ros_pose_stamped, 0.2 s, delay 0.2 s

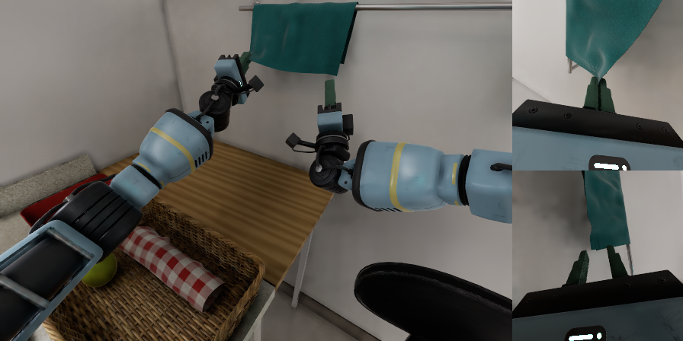R 737 -64 1238, 81 5 58, -58 26 78, 33. L 834 158 1289, 90 -17 41, 38 -17 -91, 2. Base. Head 10 35. Camera 168 15 1393, 81 14 -57, 17 -99 0
right_pose: {position: {x: 0.7370, y: -0.0637, z: 1.2381}, orientation: {x: 0.260, y: 0.374, z: 0.550, w: 0.700}}
right_gripper: {position: 0.0331}
left_pose: {position: {x: 0.8338, y: 0.1581, z: 1.2892}, orientation: {x: -0.367, y: 0.403, z: -0.671, w: 0.502}}
left_gripper: {position: 0.0018}
base: {forward: 0.0000, left: 0.0000, turn_left: 0.000}
head: {pan: 0.173, tilt: 0.610}

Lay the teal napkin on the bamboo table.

right_pose: {position: {x: 0.7600, y: -0.0620, z: 1.2443}, orientation: {x: 0.240, y: 0.366, z: 0.551, w: 0.710}}
left_pose: {position: {x: 0.8339, y: 0.1581, z: 1.2891}, orientation: {x: -0.367, y: 0.404, z: -0.671, w: 0.502}}
left_gripper: {position: 0.0000}
base: {forward: 0.0000, left: 0.0000, turn_left: 0.001}
head: {pan: 0.172, tilt: 0.607}
